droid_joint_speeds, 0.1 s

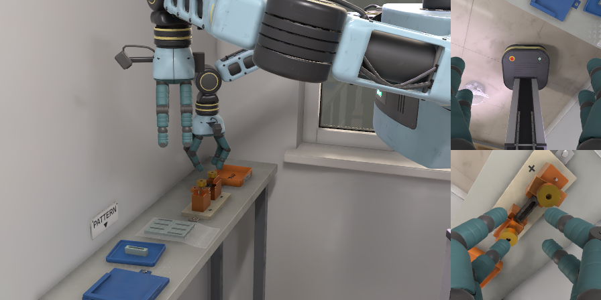R joints 89 84 -113 90 90 -67 -9, 407 -505 122, 0 0 -100, 96 27 0, 34, tips 19 -25 131, 19 25 131, -19 25 131, -19 -25 131. L joints 103 13 -88 78 -79 97 -23, 485 1 359, 0 0 -100, 0 -100 0, 112, tips 19 66 131, 19 -66 131, -19 -66 131, -19 66 131. Torso joints 788. Base. Camera 478 938 618, -8 -95 -30, -100 8 1

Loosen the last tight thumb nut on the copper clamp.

[-0.11, 0.17, 0.12, 0.08, -0.03, 0.00, 1.83, 0.69, 0.000, 0.000, 0.000, 0.000, 0.000, 0.000, 0.000, 0.000, 0.000, 0.000, 0.000, 0.000, 0.00, 0.00, 0.00, 0.00, 0.00, 0.00, 0.00, 0.00, 0.000, 0.000, 0.000, 0.000, 0.000, 0.000, 0.000, 0.000, 0.000, 0.000, 0.000, 0.000, 0.000, 0.000, 0.000, 0.00]
